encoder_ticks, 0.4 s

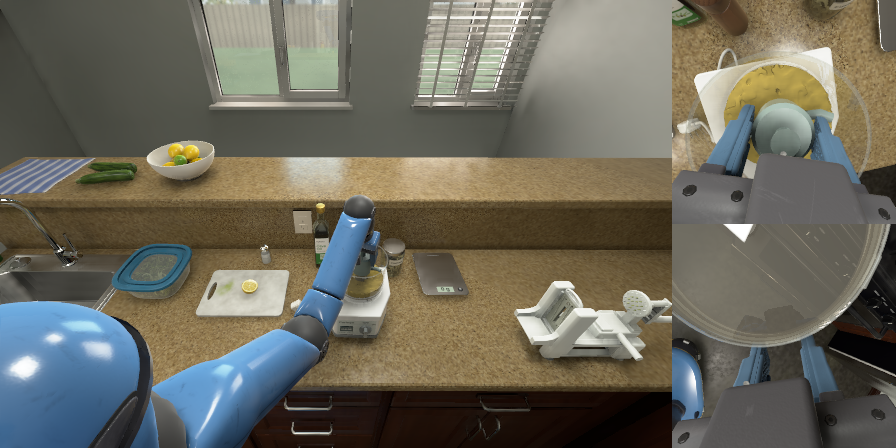R joints 75 7 128 0 -109 -60, 190 -629 1136, 11 -42 -90, -29 -88 38, 33. L joints 1 42 78 0 -104 1, 702 224 1154, 26 0 -96, 3 -100 1, 57. Torso joints 829. Base. Head 25 38. Camera 109 36 1768, 71 33 -62, 42 -91 0
2905,2127,3509,2051,804,1366,33,2057,2521,2934,2050,862,2057,57,829,0,0,2048,2333,2480

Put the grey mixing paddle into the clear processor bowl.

2906,2126,3511,2054,805,1367,2,2057,2466,3008,2050,897,2057,47,829,0,0,2048,2332,2480
